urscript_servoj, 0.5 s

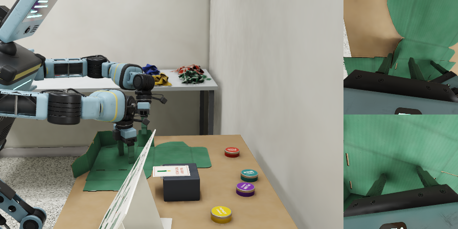R joints 117 10 -100 78 88 -79 37, 544 -14 15, 1 0 -100, 51 -86 0, 83. L joints 119 31 -96 77 103 -71 45, 605 136 64, 0 -30 -95, 3 -95 30, 44. Torso joints 359. Base. Camera 730 -1391 582, -1 96 -28, 100 0 -1
servoj([2.0373, 0.1795, -1.7456, 1.3602, 1.5434, -1.3716, 0.6511]) # right
rq_move(62) # right
servoj([2.0711, 0.5433, -1.6689, 1.3458, 1.7920, -1.2337, 0.7806]) # left
rq_move(153) # left
set_torso([0.359])
set_base([0.000, 0.000, 0.0000])

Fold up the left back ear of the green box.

servoj([2.0141, 0.1720, -1.7598, 1.3436, 1.5333, -1.3550, 0.6444]) # right
rq_move(60) # right
servoj([1.9567, 0.4676, -1.5769, 1.2912, 1.8334, -1.0913, 0.7485]) # left
